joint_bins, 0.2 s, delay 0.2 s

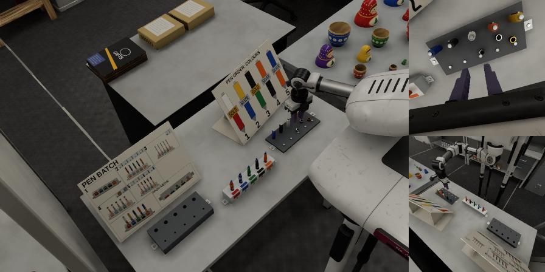R joints 92 89 -89 112 -90 91 -151, 614 -267 117, 0 0 -100, -15 -99 0, 27. Torso joints 656. Base. Camera -41 640 1362, 54 -35 -77, -66 -74 -13

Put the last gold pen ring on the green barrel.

128 123 121 110 123 122 109 63 128 128 128 128
